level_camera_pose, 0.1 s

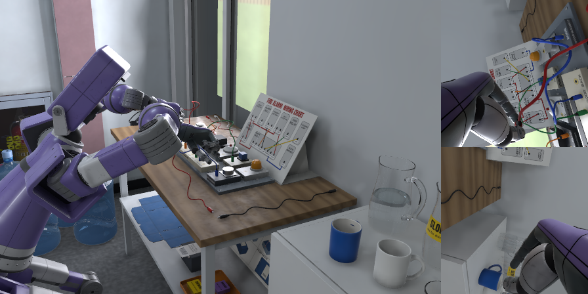R -21 508 1210, 52 50 -69, 80 0 60, 6, tips 15 31 124, 15 62 125, 7 43 74, -10 40 66. L -165 517 1641, 28 50 82, -95 0 33, 0, tips 15 -36 124, 16 -59 126, 7 -44 66, -10 -42 59. Base. Camera 1552, 0 36 93, 100 -1 0
R495627553552550431580500560006t500500500i500500500m500500500r500500500 L459629660528550582405500533000t500500500i500500500m500500500r500500500 B500500500

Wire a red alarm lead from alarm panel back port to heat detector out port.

R495628554552550431580500560007t500499500i500501500r500501500 Lt501495499i500505499
